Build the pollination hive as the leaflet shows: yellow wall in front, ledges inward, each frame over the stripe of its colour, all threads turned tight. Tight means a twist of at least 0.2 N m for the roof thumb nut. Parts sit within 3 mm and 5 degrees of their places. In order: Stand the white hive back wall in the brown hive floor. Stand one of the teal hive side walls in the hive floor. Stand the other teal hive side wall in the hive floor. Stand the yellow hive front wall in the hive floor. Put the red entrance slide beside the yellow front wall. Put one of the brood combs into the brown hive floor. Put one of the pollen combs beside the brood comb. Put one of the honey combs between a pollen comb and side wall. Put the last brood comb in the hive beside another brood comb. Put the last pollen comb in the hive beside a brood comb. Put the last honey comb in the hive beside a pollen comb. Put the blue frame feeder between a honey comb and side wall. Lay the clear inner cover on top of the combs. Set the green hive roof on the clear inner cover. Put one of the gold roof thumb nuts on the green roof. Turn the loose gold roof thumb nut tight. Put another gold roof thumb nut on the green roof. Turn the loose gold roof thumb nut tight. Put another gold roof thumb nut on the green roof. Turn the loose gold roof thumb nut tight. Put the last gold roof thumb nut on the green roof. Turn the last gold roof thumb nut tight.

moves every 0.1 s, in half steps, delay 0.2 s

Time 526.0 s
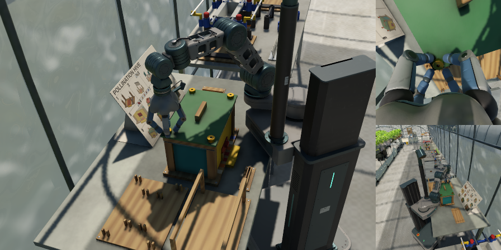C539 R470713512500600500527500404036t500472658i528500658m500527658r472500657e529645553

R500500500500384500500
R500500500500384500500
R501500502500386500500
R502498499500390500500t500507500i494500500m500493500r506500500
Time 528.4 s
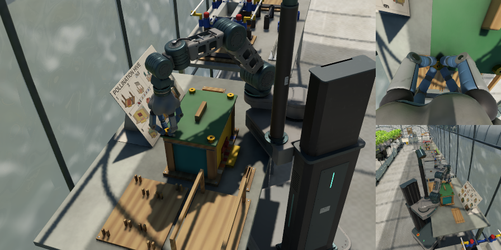C539 R470713512500600500534500406019t500481656i519500657m500519657r481500656e529644553

R500496500500616500500
R500496500500614500500
R500496500500614500500
R500496500500616500500
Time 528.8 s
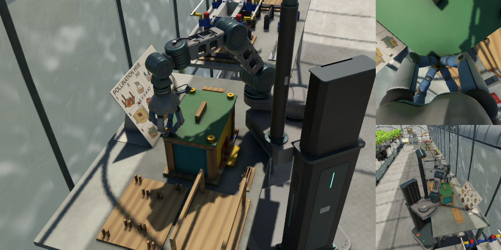C539 R470713512500600500453500412019t500481656i519500657m500519657r481500656e530643552

R500496500500616500500
R500496500500614500500
R500496500500614500500
R500496500500616500500
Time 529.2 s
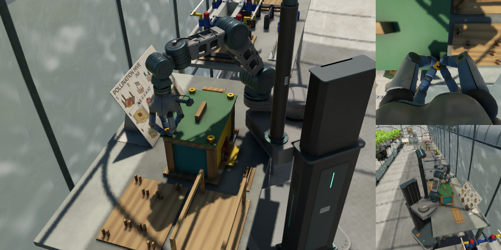C539 R470713512500600500403500477019t500481656i519500657m500519657r481500656e531642551

R500496500500616500500
R500496500500614500500
R500496500500614500500
R500496500500614500500
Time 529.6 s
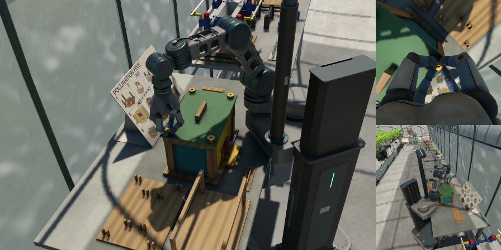C539 R470713512500600500418500557019t500481656i519500657m500519657r481500656e532641549

R500496500500616500500
R500496500500616500500
R501496502500614500500
R501496502498614501500
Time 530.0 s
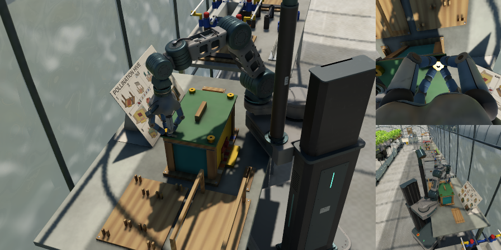C539 R470713512500600500488500599019t500481656i519500657m500519657r481500656e533640547

R501496502498604501500t500514493i478500488m500476487r522500488
R500496500500584500500t500501500i501500500m500501500r500500501
Rt500498500i502500500m500502500r498500500
R500496500500486500500t500496500i504500500m500504500r496500500
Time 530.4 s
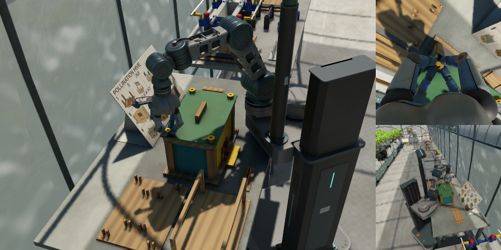C539 R470713512500600500562500579020t500481657i519500657m500520658r480500657e534639545

R501498502500440500500t500494499i505500499m500506499r494500499
R501498502500408500500t500494500i506500500m500506499r494500499
R502500499500392500500i504500500m500504499r496500500
R502500499500386500500m500501500
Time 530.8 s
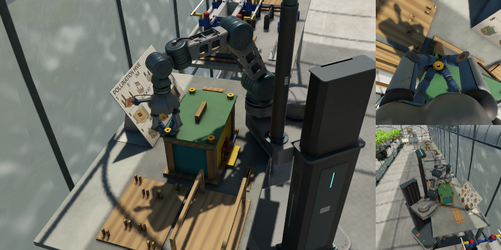C539 R470713512500600500547500588031t500475657i524500657m500525658r475500657e533640546

R501500502500386500500
R501500502500386500500
R500500500500388500500
R500498500500388500500
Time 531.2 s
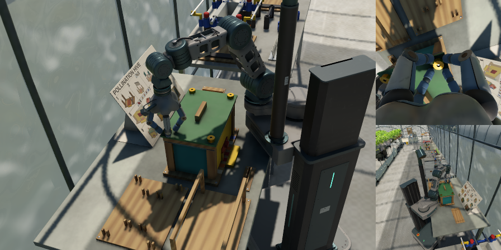C539 R470713512500600500467500594036t500473657i527500657m500527657r472500657e532640548

R500498500500386500500
R500500500500386500500
R500500500500388500500
R500498500500388500500
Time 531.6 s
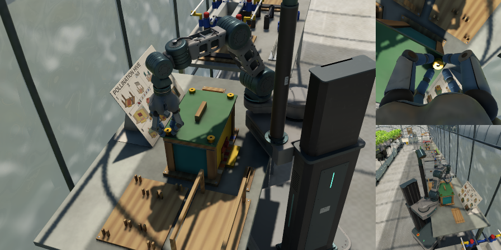C539 R470713512500600500408500539036t500473657i527500657m500527657r472500657e531641550

R502500499500386500500
R501500502500386500500
R501498502500388500500
R500498500500388500500
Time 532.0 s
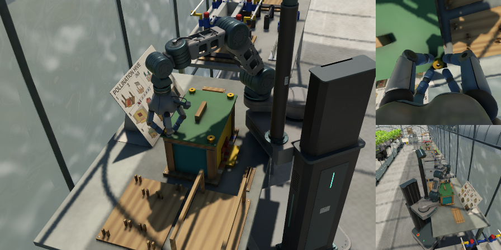C539 R470713512500600500409500458036t500473657i527500657m500527657r472500657e530642551

R500500500502388499500
R500500500502386499500
R500500500500386500500
R502498499500388500500
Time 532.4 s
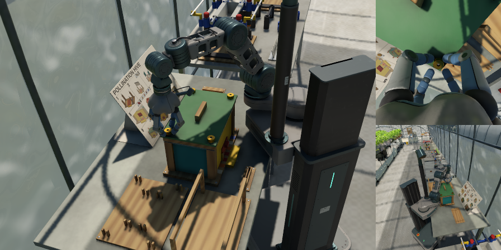C539 R470712512500600500470500405036t500473657i527500657m500527657r472500657e529644552

R502500499500388500500
R500500500500386500500
R501500502500398500500t500510500i489500500m500488500r511500500
R501498502498418501500
